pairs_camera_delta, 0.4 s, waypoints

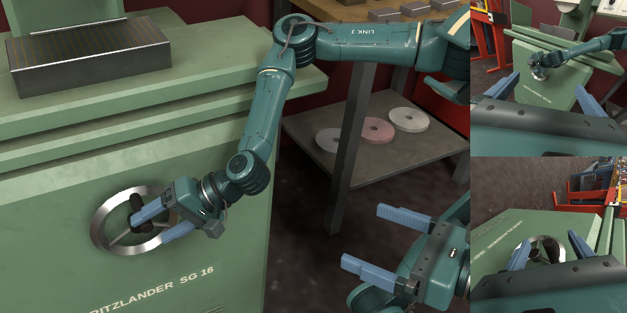R -150 131 824, -83 49 28, -52 -49 -70, 74. L 187 111 630, -80 -27 54, 60 -49 64, 110. Camera 1391, 1 -78 -63

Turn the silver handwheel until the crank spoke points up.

R: position x=+52 y=+37 z=-60 rotation rx=+0.2 ry=+0.1 rz=+0.1 grip=+1 | L: position x=+0 y=+0 z=+0
